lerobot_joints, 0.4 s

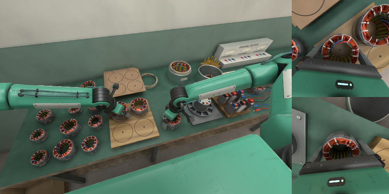R joints 90 56 -120 129 -110 67 -132, 405 -247 20, 0 0 -100, -49 87 0, 110. L joints 91 27 -113 114 65 -55 51, 519 23 52, 24 -24 -94, -71 -71 0, 110. Torso joints 628. Base. Head -16 50. Camera 130 -22 614, 62 -17 -77, -27 -96 0
{"right_j1.pos": 89.9, "right_j2.pos": 56.3, "right_j3.pos": -119.5, "right_j4.pos": 129.2, "right_j5.pos": -109.8, "right_j6.pos": 67.4, "right_j7.pos": -132.5, "right_grip.pos": 100, "left_j1.pos": 91.1, "left_j2.pos": 27.1, "left_j3.pos": -113.4, "left_j4.pos": 113.8, "left_j5.pos": 64.7, "left_j6.pos": -55.0, "left_j7.pos": 50.9, "left_grip.pos": 100, "t1.pos": 627.8, "forward.pos": 0.0, "left.pos": 0.0, "turn_left.pos": 0.0, "pan.pos": -15.5, "tilt.pos": 49.8}

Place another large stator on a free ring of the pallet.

{"right_j1.pos": 90.0, "right_j2.pos": 56.4, "right_j3.pos": -119.4, "right_j4.pos": 129.1, "right_j5.pos": -109.5, "right_j6.pos": 67.3, "right_j7.pos": -133.0, "right_grip.pos": 57, "left_j1.pos": 91.0, "left_j2.pos": 27.2, "left_j3.pos": -113.5, "left_j4.pos": 113.8, "left_j5.pos": 64.7, "left_j6.pos": -55.0, "left_j7.pos": 50.9, "left_grip.pos": 100, "t1.pos": 627.6, "forward.pos": 0.2, "left.pos": 0.1, "turn_left.pos": 0.0, "pan.pos": -15.5, "tilt.pos": 49.8}
